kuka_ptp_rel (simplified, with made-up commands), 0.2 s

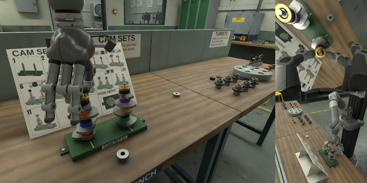R joints -7 47 48 77 -59 85 -98, 580 371 167, -1 0 -100, -64 77 0, 29, tips 0 -29 158, 30 95 176, 0 24 160, -30 95 176. Torso joints 768. Camera 206 516 362, 65 -63 -43, -68 -73 3

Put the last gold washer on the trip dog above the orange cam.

PTP_REL {A1 0.05, A2 -0.04, A3 0.02, A4 0.15, A5 0.03, A6 -0.11, A7 0.09}
GRIP(14.9)
SET_thumb({thumb_x 0.0, thumb_y -1.9, thumb_z 0.7})
SET_middle({middle_x 0.0, middle_y 3.0, middle_z 1.6})
